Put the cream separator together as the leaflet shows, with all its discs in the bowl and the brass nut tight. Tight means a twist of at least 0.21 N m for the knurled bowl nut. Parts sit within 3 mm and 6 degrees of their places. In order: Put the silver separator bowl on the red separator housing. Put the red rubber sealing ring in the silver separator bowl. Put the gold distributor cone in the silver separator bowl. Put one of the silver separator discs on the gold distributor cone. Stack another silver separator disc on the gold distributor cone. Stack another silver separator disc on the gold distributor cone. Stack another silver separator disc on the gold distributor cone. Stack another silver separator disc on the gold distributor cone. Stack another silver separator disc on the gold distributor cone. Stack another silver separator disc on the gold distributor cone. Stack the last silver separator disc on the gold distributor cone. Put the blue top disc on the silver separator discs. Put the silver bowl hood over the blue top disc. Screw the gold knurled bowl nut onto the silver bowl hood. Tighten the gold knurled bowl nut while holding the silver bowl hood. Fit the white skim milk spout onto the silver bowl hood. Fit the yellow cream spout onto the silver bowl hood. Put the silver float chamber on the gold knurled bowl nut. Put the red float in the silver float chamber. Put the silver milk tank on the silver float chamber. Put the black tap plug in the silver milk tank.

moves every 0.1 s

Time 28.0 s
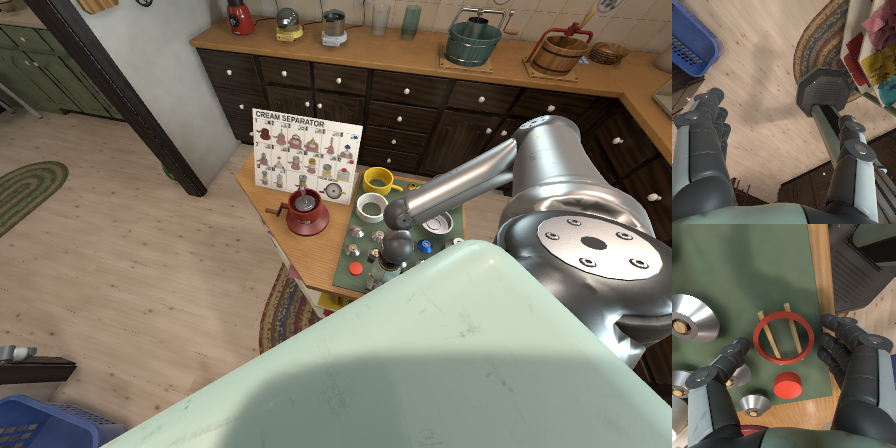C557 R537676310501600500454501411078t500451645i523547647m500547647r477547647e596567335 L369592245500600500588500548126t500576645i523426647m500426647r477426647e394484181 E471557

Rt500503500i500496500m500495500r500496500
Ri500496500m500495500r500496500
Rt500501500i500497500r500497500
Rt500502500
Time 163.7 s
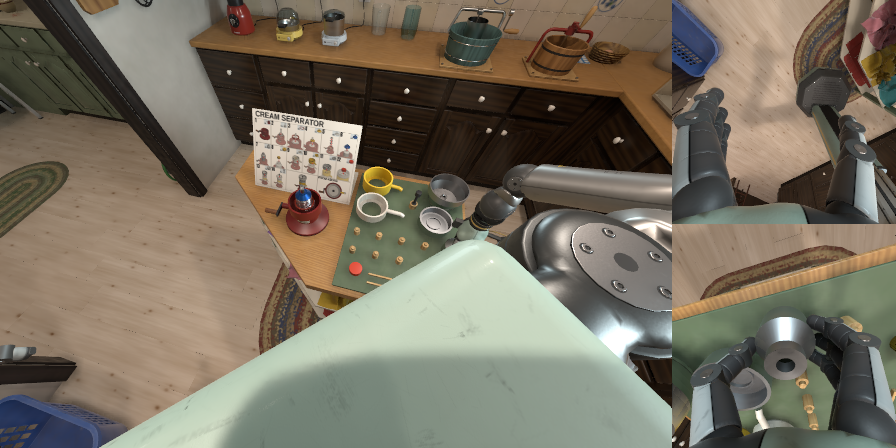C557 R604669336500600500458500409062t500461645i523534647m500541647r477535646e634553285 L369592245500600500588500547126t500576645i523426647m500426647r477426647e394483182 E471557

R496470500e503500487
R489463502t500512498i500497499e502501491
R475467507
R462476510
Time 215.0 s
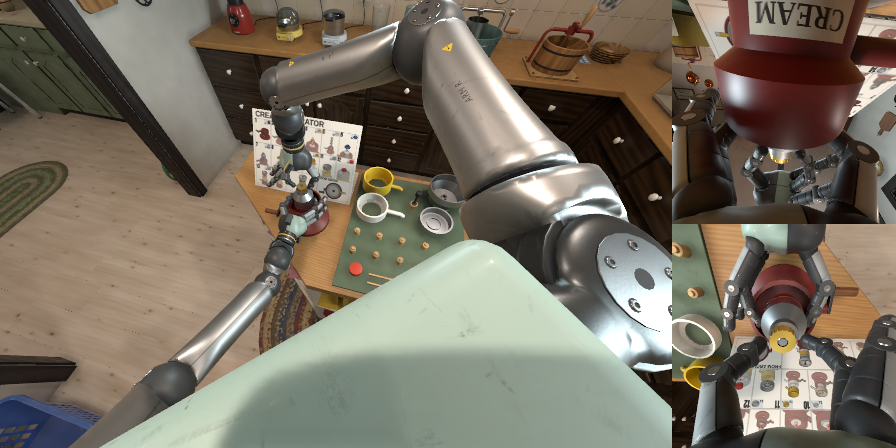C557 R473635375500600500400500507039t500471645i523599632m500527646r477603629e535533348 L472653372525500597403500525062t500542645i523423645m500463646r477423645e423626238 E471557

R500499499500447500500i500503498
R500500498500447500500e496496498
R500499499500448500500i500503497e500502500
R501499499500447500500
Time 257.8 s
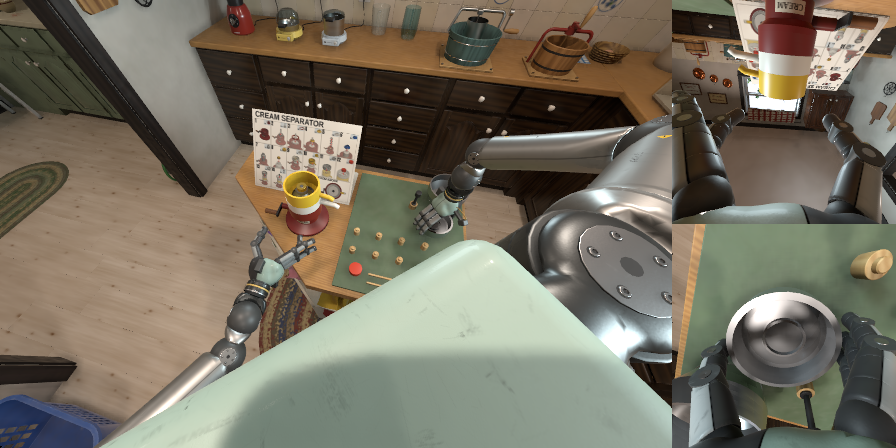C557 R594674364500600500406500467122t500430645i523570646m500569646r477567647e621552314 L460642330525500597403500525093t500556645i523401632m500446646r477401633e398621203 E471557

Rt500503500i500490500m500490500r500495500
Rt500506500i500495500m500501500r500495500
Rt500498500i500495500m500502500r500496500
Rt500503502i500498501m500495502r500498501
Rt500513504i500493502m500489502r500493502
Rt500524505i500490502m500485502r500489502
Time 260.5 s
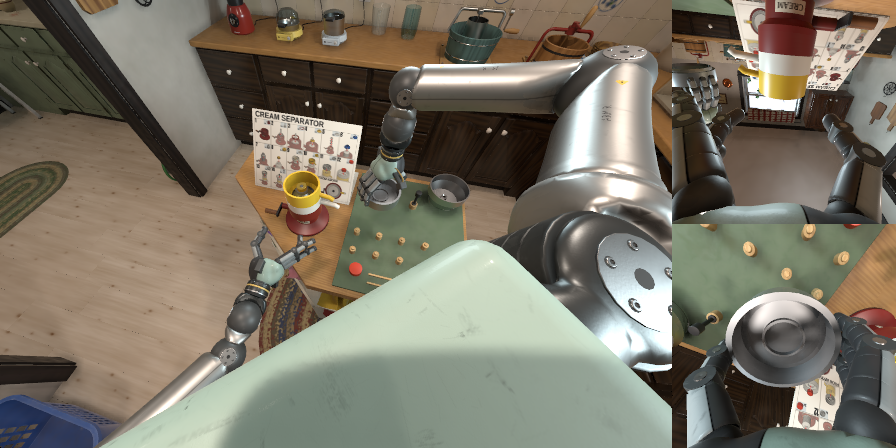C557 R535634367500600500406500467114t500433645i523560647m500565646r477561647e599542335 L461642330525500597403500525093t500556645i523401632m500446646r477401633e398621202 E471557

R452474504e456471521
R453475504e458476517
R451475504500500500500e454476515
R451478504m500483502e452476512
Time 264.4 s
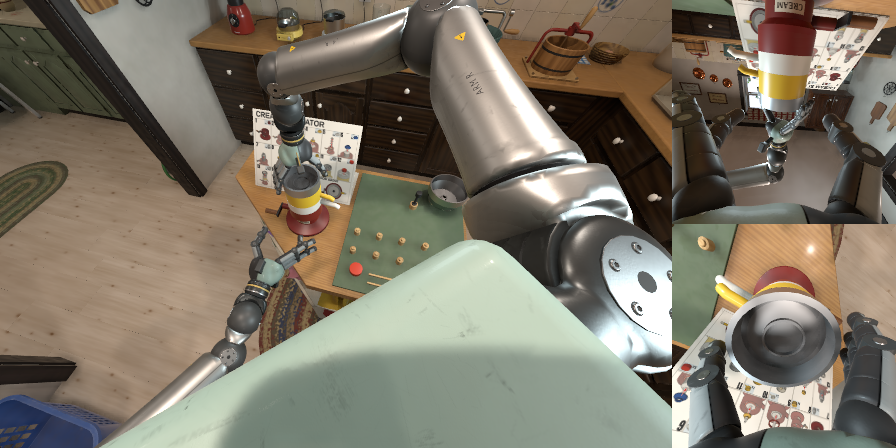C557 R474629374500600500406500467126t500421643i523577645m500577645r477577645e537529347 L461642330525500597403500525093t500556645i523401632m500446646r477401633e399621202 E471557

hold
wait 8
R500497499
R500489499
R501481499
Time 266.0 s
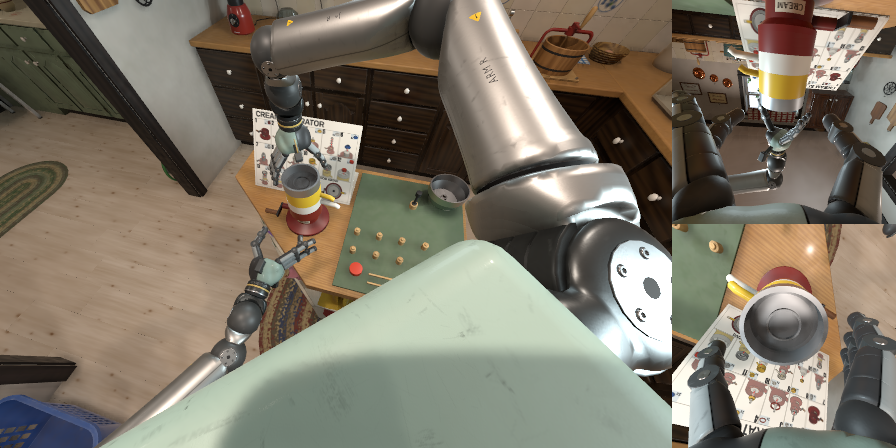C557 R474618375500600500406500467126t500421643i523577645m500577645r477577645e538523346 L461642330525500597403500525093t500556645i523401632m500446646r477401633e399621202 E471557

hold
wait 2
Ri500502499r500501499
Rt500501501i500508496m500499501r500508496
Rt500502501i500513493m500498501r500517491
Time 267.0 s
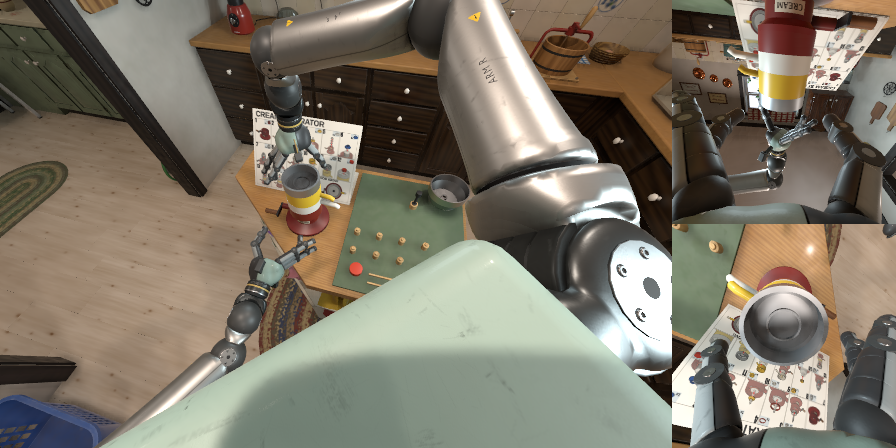C557 R474619374500600500406500467126t500423645i523599632m500574646r477600631e538523346 L461642330525500597403500525093t500556645i523401632m500446646r477401633e399621202 E471557

Ri500504496
hold
R504497495t500504500m500495500
R509495488t500507500m500492500
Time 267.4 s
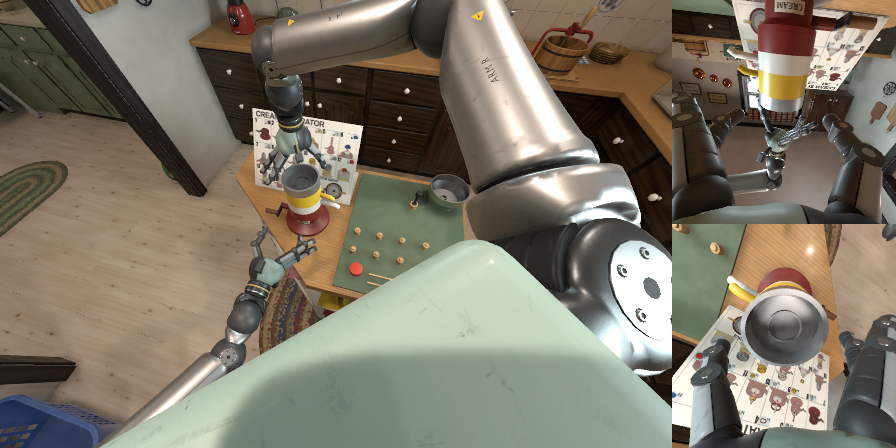C557 R475618373500600500406500467126t500427645i523599632m500571646r477603629e539523346 L461642330525500597403500525093t500556645i523401632m500446646r477401633e399621202 E471557

R517495478t500510500i500504497m500490500
R526496469t500510500m500490500
R531502464t500509500m500490500
R532510462t500508500m500489500e532504501
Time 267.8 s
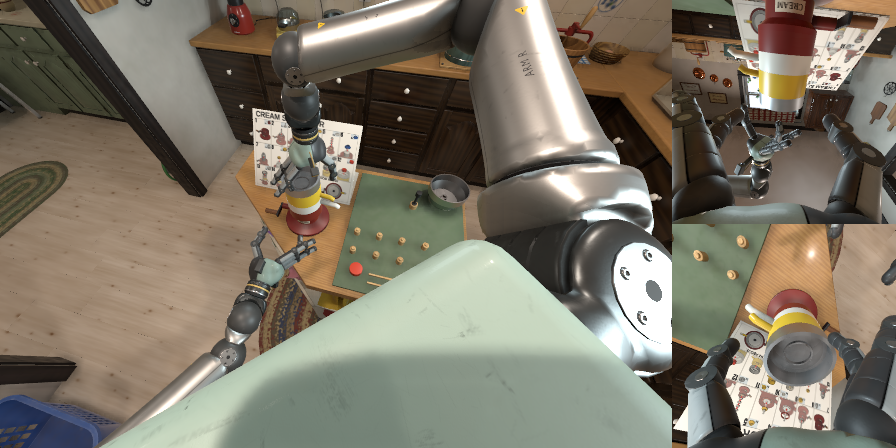C557 R485618360500600500406500467102t500438645i523602630m500558646r477603629e552522347 L461642330525500597403500525093t500556645i523401632m500446646r477401633e399621202 E471557

R530521463t500507499m500489500e526507501
R526530466t500506499m500489500
R524535469t500507499m500489500
R524536469t500508500m500489500
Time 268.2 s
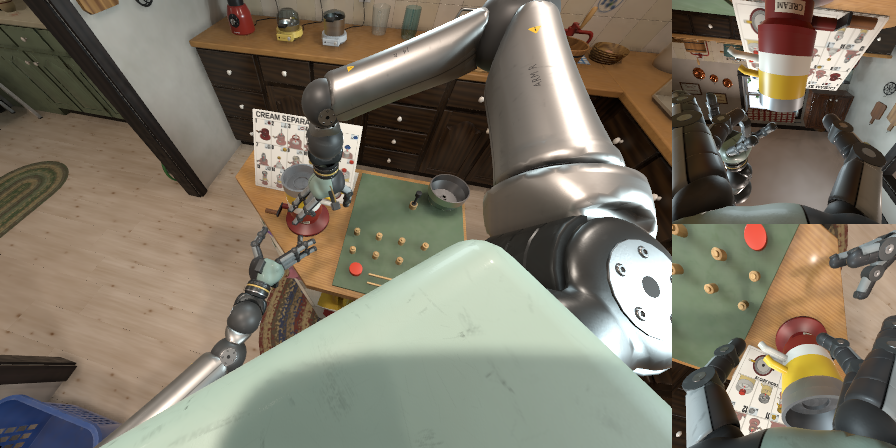C557 R497632346500600500406500467081t500446645i523603629m500544646r477603629e562528347 L461642330525500597403500525093t500556645i523401632m500446646r477401633e399621202 E471557

R525537469t500509500m500495500
R525536469t500509500m500495500
R525536469t500509500e508521501
R525537468t500509500m500497500e507521501 Lr500496497
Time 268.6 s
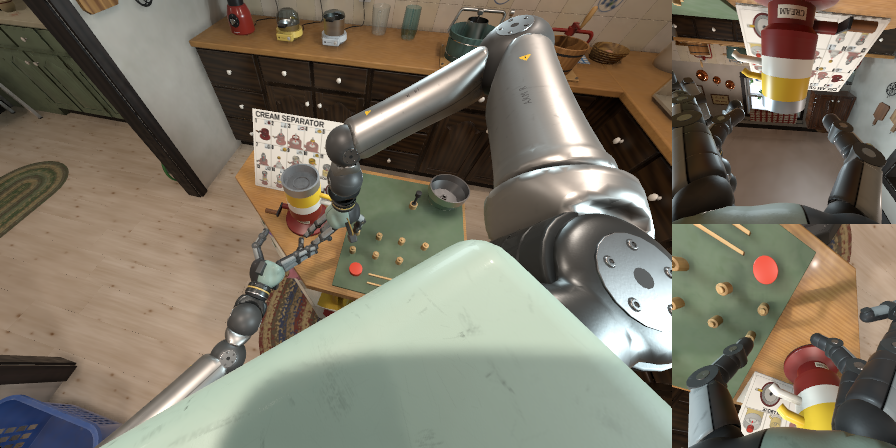C557 R507648333499600499405499468065t500455645i523605626m500538646r477603629e568537348 L461643329527500596404499527093t500556645i523401632m500446646r477393625e398620202 E471557

R526539466t500499500m500496500e508530501 Lr500500501
R523535470t500507500i500495504m500484498r500496503e511535499 Lr500501500
R520529475t500502500i500499501m500499500r500500501e510530498 Lr500501501
R515521482t500504500m500499500e509523497
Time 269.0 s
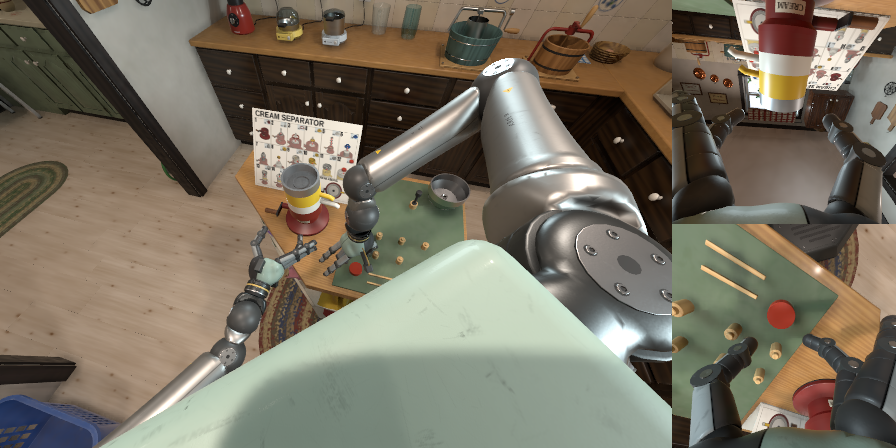C557 R516662321500600500406500467054t500459645i523602630m500531646r477601630e572550348 L461641330525500597403500525093t500556645i523401633m500446646r477396628e398620202 E471557

R508512489m500508501r500502498e508515498
R503505495e502506499
Re501502500
hold
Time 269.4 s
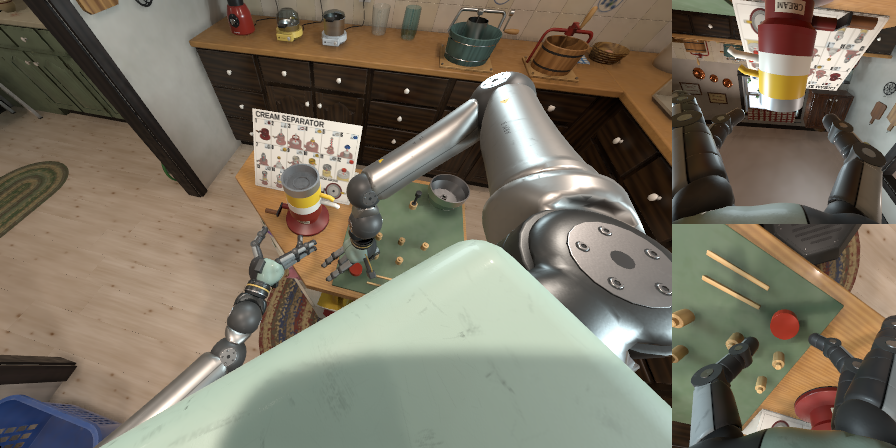C557 R518665320500600500406500467058t500461645i523603629m500537647r477602629e574554347 L461642330525500597403500525093t500556645i523401633m500446646r477397629e399621203 E471557

hold
R500505498
R500512498
R499518499
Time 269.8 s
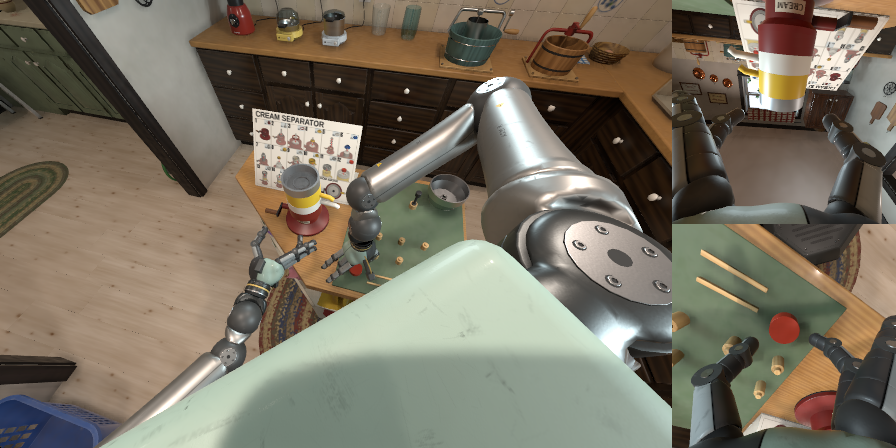C557 R518669319500600500406500467059t500461645i523603629m500537647r477602629e573556347 L461642330525500597403500525093t500556645i523401633m500446646r477397629e399621203 E471557

R499521499
R499518499
R500513499
R500507499
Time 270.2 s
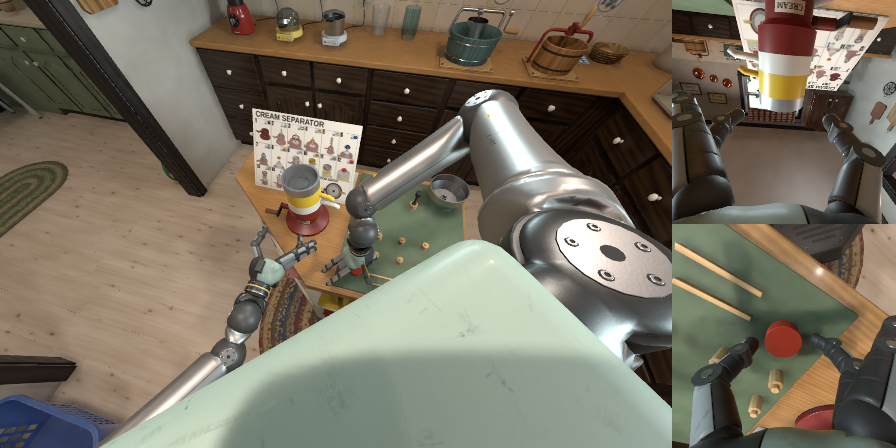C557 R518676319501600500406500467059t500461645i523603629m500537647r477602629e572561347 L461642330525500597403500525093t500556645i523401633m500446646r477397629e399621202 E471557

hold
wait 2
Rt500504500m500496500
Rt500507500m500493500
Rt500510500m500490500
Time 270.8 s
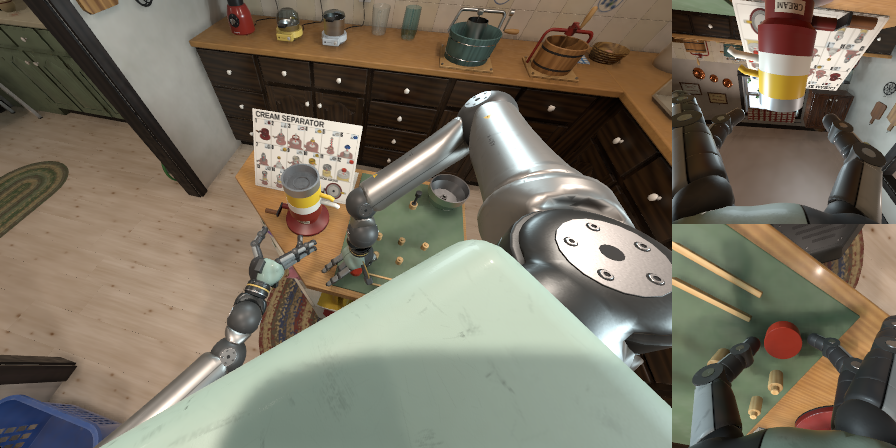C557 R517676319500600500406500467053t500463645i523603629m500534647r477602629e572562347 L461642330525500597403500525093t500556645i523401633m500446646r477397629e399621203 E471557

Rt500511500m500489500
Rt500503499m500496499r500500501
Rt500506499i500498502m500491498r500499502
Rt500509497i500495505m500485495r500495505
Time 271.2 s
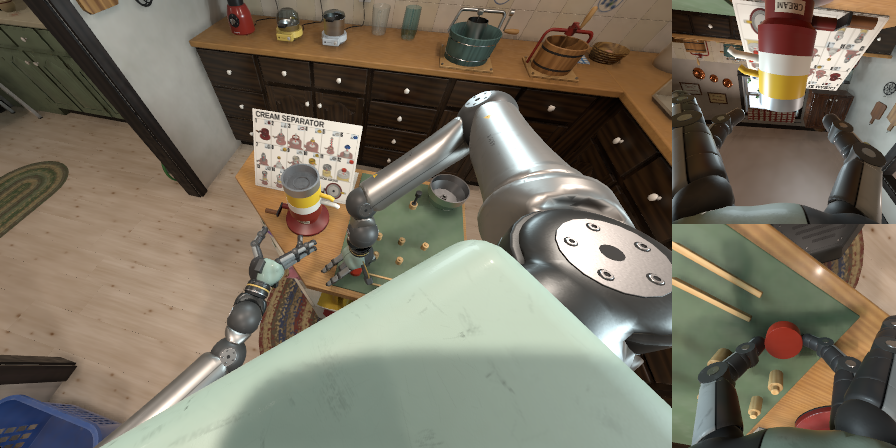C557 R517676319500600500406500467041t500469645i523602630m500528647r477603629e572562347 L461642330525500597403500525093t500556645i523401633m500446646r477397629e399621203 E471557

Rt500511497i500493506m500484495r500494505
Rt500512497i500493505m500483495r500492507
Ri500494505r500493505
Ri500493505r500494505
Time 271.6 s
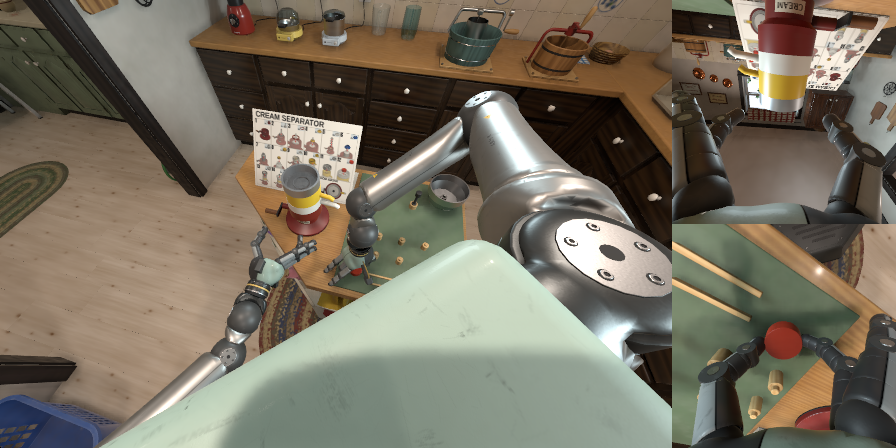C557 R517676319500600500406500467039t500470645i523594636m500527646r477594636e572562347 L461642330525500597403500525093t500556645i523401633m500446646r477397629e399621203 E471557

Ri500493504r500493504
Ri500495504r500493504
R500494499i500495503r500494503
R500485499i500495503r500493504
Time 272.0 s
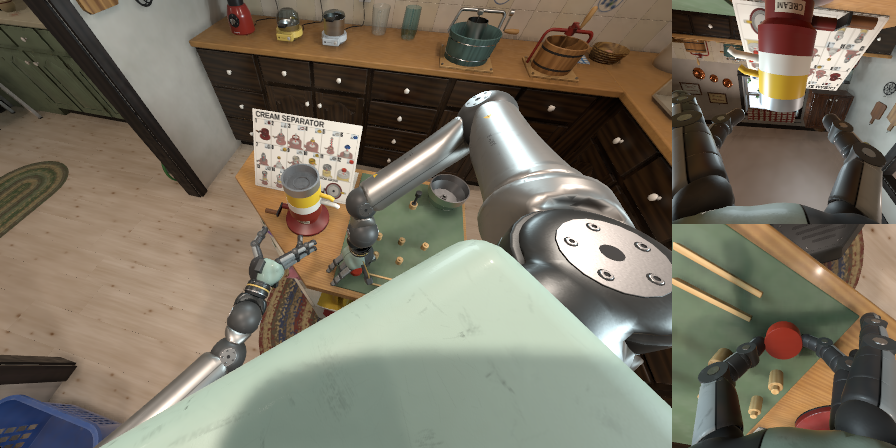C557 R517675319500600500406500467039t500470645i523587641m500527646r477586641e572561347 L461642330525500597403500525093t500556645i523401633m500446646r477397629e399621202 E471557

R497474503i500497502r500493503
R492465509i500498501r500494503
R487459516
R482458522
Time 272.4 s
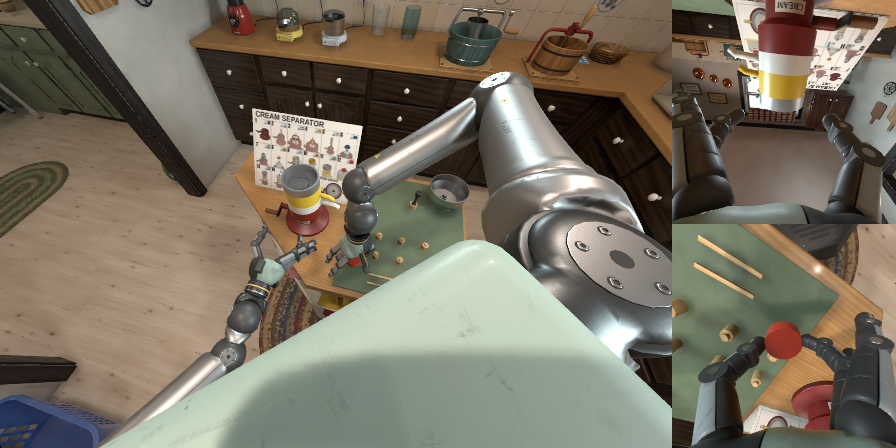C557 R514661324500600500406500467038t500470645i523583643m500527646r477579645e573553347 L461642330525500597403500525093t500556645i523401633m500446646r477397629e399621203 E471557

R479458525
R478457526i500498501r500499500
R478457527e487473501
R478457527e485470500
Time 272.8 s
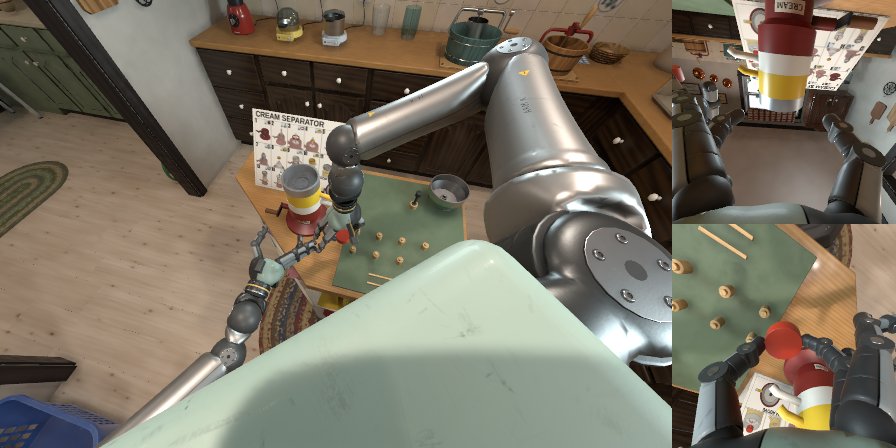C557 R505643335500600500406500467038t500470645i523580644m500527646r477578645e570542348 L460642330525500597403500525093t500556645i523403634m500446646r477397629e399621202 E471557

R477456527e485465499 Li500496497
R478457526e482459496 Li500496496
R477458527e479461495
R476462528e480473496 Li500497497
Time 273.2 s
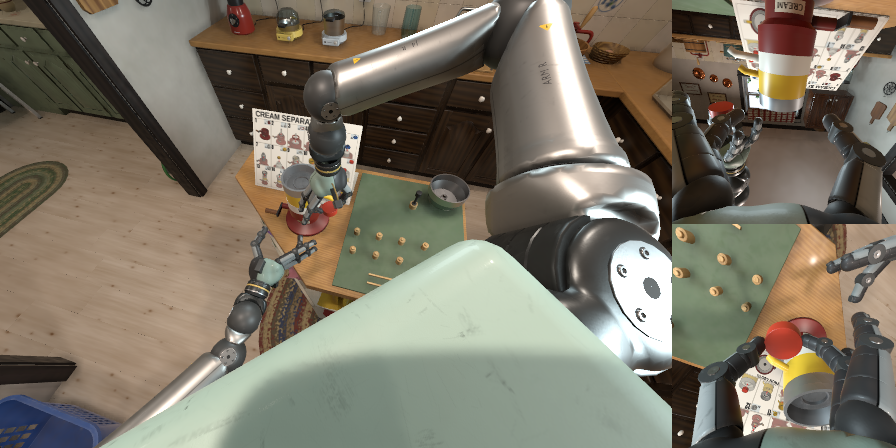C557 R495624347500600500406500467038t500470645i523581644m500527646r477578645e563525347 L461642330525500597403500525093t500556645i523400631m500446646r477397629e399621202 E471557

R473470533e474483498
R470485538e466493500
R468495540e460499501
R467500540
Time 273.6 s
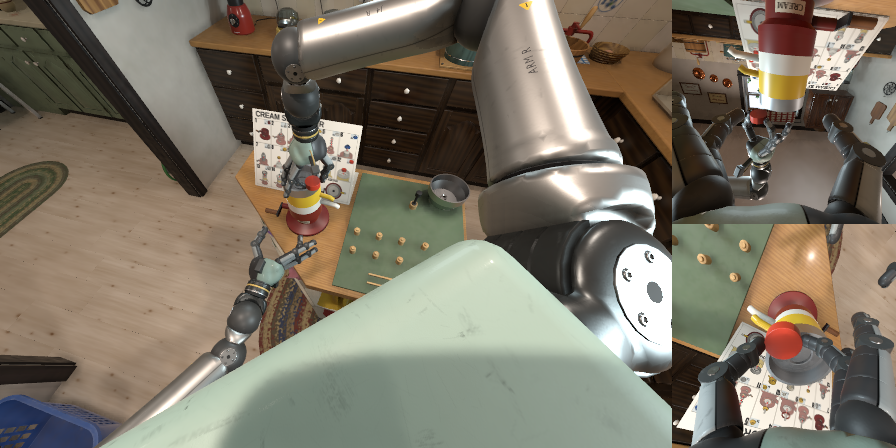C557 R482616364500600499406500467038t500470645i523581644m500527646r477578645e550521346 L461642330525500597403500525093t500556645i523398629m500446646r477397629e399621202 E471557

R472503533
R481507522
R491507512
R498503504
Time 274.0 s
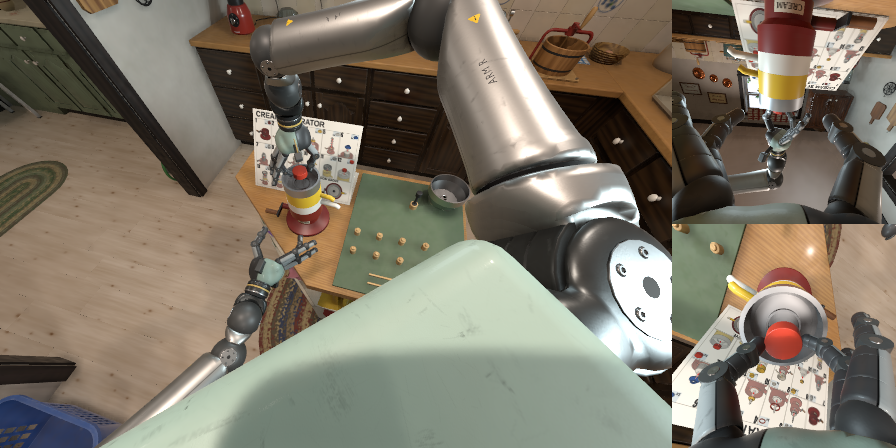C557 R474619375500600499406500467038t500470645i523581644m500527646r477578645e538524346 L461642330525500597403500525093t500556645i523398629m500446646r477397629e399621202 E471557

hold
hold
hold
R500506498
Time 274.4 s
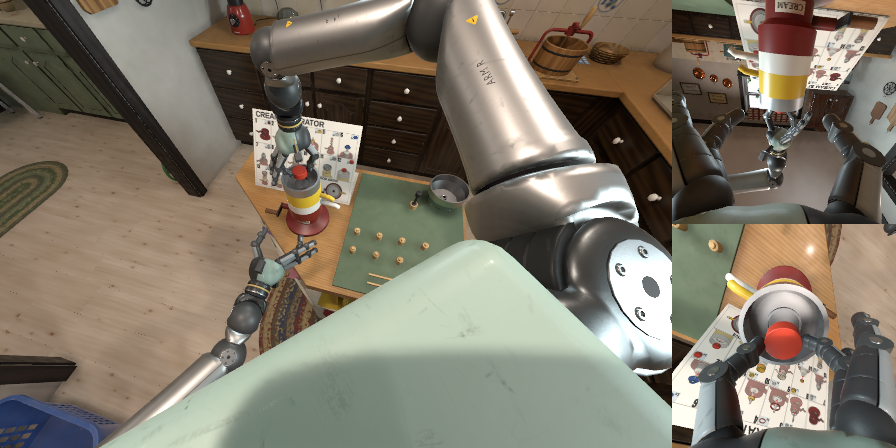C557 R473619375500600500406500467038t500470645i523581644m500527646r477578645e538524346 L461642330525500597403500525093t500556645i523398629m500446646r477397629e399621202 E471557

R500513498
R501516498
R501515499
R501512498
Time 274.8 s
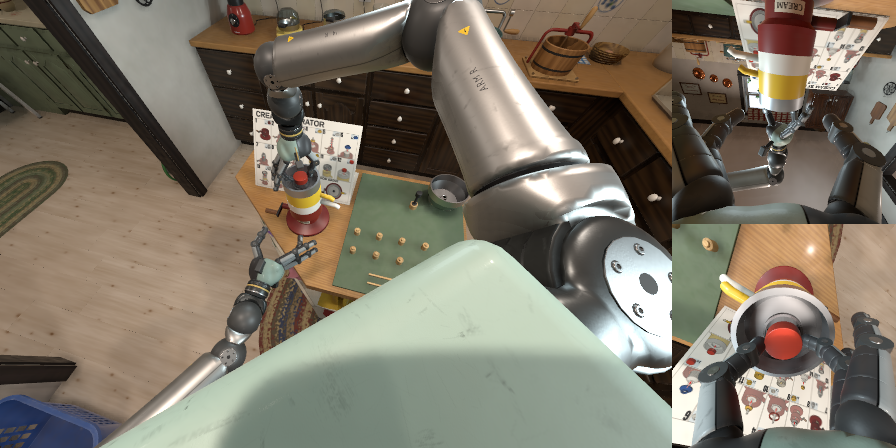C557 R473626375500600500406500467038t500470645i523581644m500527646r477578645e537528347 L461642330525500597403500525093t500556645i523398629m500446646r477397629e399621202 E471557

R500509499
hold
R501501499
hold
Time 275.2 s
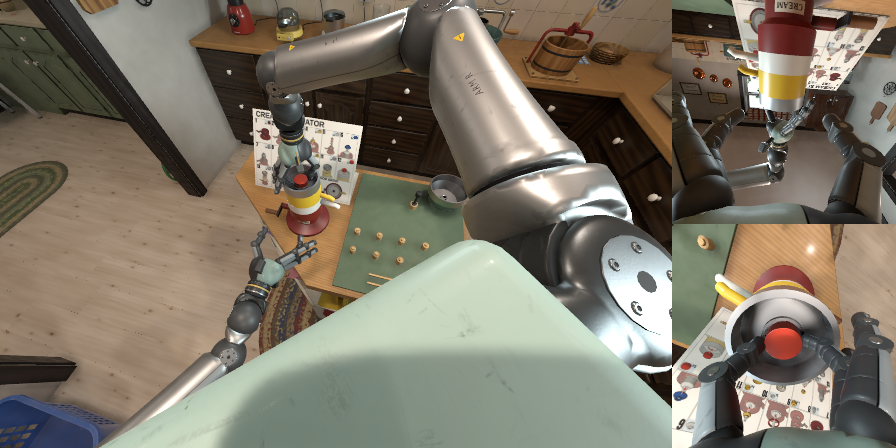C557 R473628375500600500406500467038t500470645i523581644m500527646r477578645e537529347 L461642330525500597403500525093t500556645i523398629m500446646r477397629e399621202 E471557

hold
Rt500508498m500488497
Rt500503499m500496499
Rt500499500m500501500
hold
Rt500499500
Rt500499500m500501500
Rt500497500m500502500
Rm500502500
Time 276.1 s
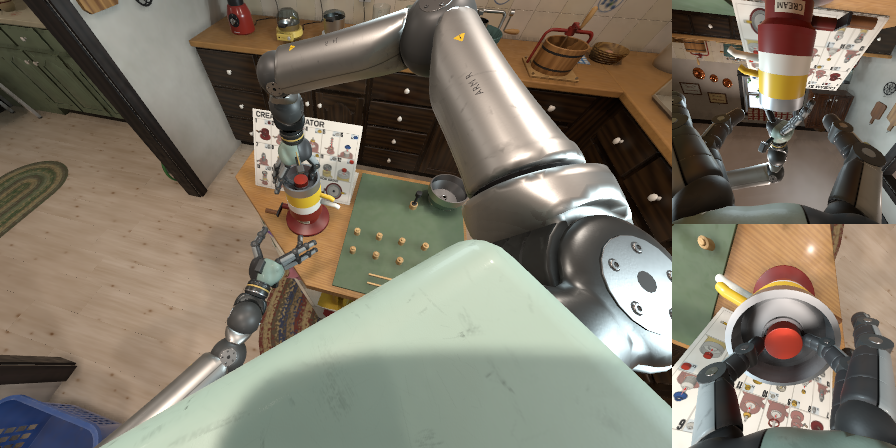C557 R473628375500600500406500467044t500468645i523581644m500529646r477578645e537529347 L461642330525500597403500525093t500556645i523398629m500446646r477397629e399621202 E471557

Ri500501499m500502500r500502499
Rt500499500i500504498r500505498
Rr500504498
Rm500502500
hold
R500498498
R500497498
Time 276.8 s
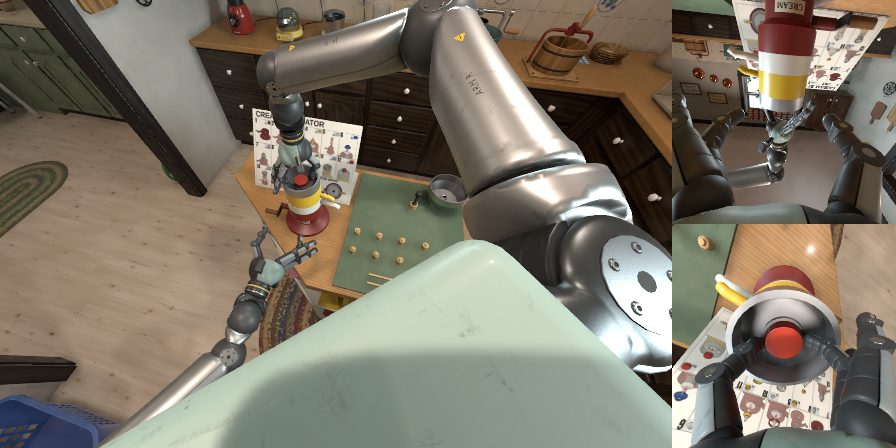C557 R473628375500600500406500467046t500466645i523585642m500531646r477582643e537529347 L461642330525500597403500525093t500556645i523398629m500446646r477397629e399621202 E471557

R500489499m500502500
R500481499
R501477499i500506496r500508496e499486496
R501478499i500510493r500511493
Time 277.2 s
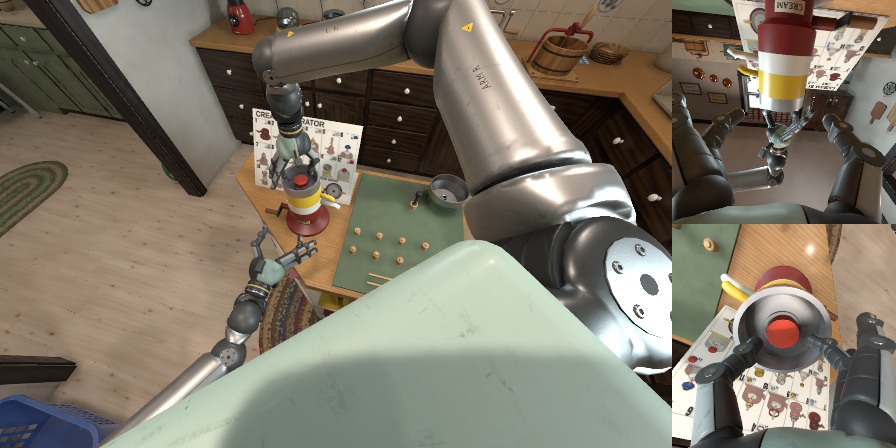C557 R473621375500600500406500467048t500466645i523586642m500532646r477584642e538525346 L461642330525500597403500525093t500556645i523398629m500446646r477397629e399621202 E471557

R501486499i500511492r500513492
Ri500511491r500511493
Ri500508493r500508494
Ri500506495r500506495
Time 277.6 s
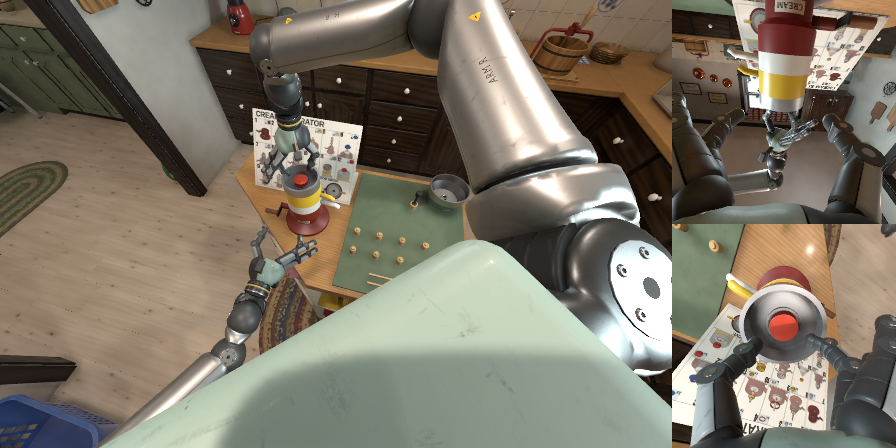C557 R473618375500600500406500467048t500466645i523599632m500532646r477599632e538523346 L461642330525500597403500525093t500556645i523398629m500446646r477397629e399621202 E471557

Ri500503498
Rt500489502m500511502
Rt500465500m500531501r500504496
Rt500445489i500500499m500549493r500505494
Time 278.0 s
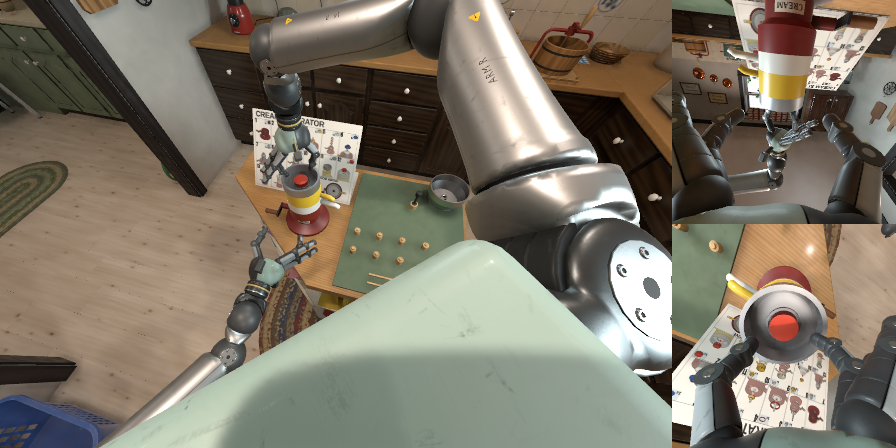C557 R473618375500600500406500467072t500455647i523602629m500545648r477599632e538523346 L461642330525500597403500525093t500556645i523398629m500446646r477397629e399621202 E471557

Rt500445481m500551486r500506494
Rt500461481m500536485r500506494
Rt500478486m500522486
Rt500489492m500511491
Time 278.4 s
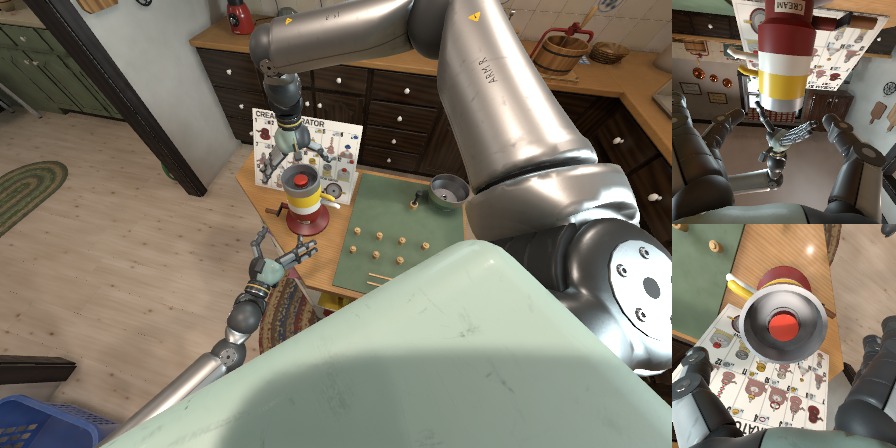C557 R473618375500600500406500467126t500403630i523601629m500596634r477601630e538523346 L461642330525500597403500525093t500556645i523398629m500446646r477397629e399621202 E471557

Rt500494495
Rt500496496
Rt500498497
R505499499t500504503i500496502m500496502r500497501
